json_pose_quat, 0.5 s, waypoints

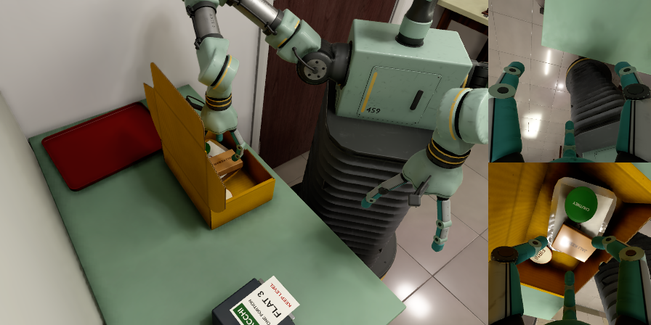R 279 -429 108, 0 0 -100, -68 73 0, 77, tips 0 -47 147, 40 24 146, -40 23 147. L 452 -3 207, 0 0 -100, 0 -100 0, 142, tips 0 82 147, 71 -41 147, -71 -41 147. Base. Camera 927 -268 768, -68 -10 -73, -19 98 4
{"right": {"position": [0.279, -0.429, 0.108], "rotation": [0.002, -0.365, 0.931, -0.001], "gripper": 0.077, "thumb": [0.000, -0.047, 0.147], "index": [0.040, 0.024, 0.146], "middle": [-0.040, 0.023, 0.147]}, "left": {"position": [0.452, -0.003, 0.207], "rotation": [0.001, -1.000, 0.000, 0.001], "gripper": 0.142, "thumb": [0.000, 0.082, 0.147], "index": [0.071, -0.041, 0.147], "middle": [-0.071, -0.041, 0.147]}, "base": [0.000, 0.000, 0.000]}

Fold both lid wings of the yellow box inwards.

{"right": {"position": [0.279, -0.429, 0.128], "rotation": [0.001, -0.366, 0.931, 0.000], "index": [0.041, 0.024, 0.146]}, "left": {"position": [0.453, -0.003, 0.207]}}
